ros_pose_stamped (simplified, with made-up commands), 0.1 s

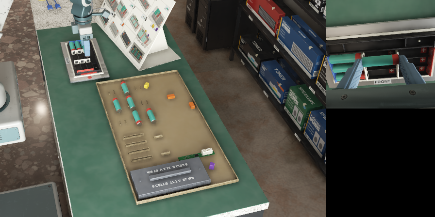R 443 269 60, 1 0 -100, -1 -100 0, 64. Base. Camera 219 -1300 1105, 25 71 -65, 95 -30 4
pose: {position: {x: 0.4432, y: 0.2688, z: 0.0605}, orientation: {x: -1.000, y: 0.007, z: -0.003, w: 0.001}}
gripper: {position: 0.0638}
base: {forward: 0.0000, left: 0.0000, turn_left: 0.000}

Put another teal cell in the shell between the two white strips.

pose: {position: {x: 0.4433, y: 0.2689, z: 0.0553}, orientation: {x: -1.000, y: 0.007, z: -0.003, w: 0.001}}
gripper: {position: 0.0538}
base: {forward: 0.0001, left: 0.0000, turn_left: 0.000}
